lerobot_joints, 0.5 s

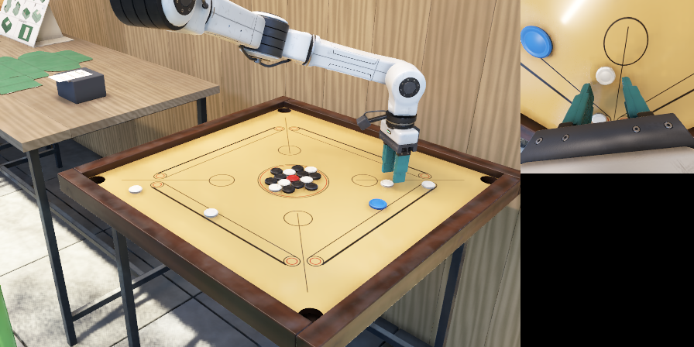R joints -23 68 96 62 -73 -75 -15, 874 -135 33, -1 0 -100, 46 89 0, 46. Torso joints 432. Base. Camera -151 -767 626, 60 65 -46, 73 -68 0
{"j1.pos": -22.8, "j2.pos": 68.4, "j3.pos": 95.8, "j4.pos": 61.8, "j5.pos": -73.4, "j6.pos": -75.4, "j7.pos": -14.7, "grip.pos": 49, "t1.pos": 431.9, "forward.pos": 0.0, "left.pos": 0.0, "turn_left.pos": 0.0}

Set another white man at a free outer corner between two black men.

{"j1.pos": -22.6, "j2.pos": 66.9, "j3.pos": 95.9, "j4.pos": 60.5, "j5.pos": -72.3, "j6.pos": -73.7, "j7.pos": -14.1, "grip.pos": 33, "t1.pos": 431.9, "forward.pos": 0.0, "left.pos": 0.0, "turn_left.pos": 0.0}
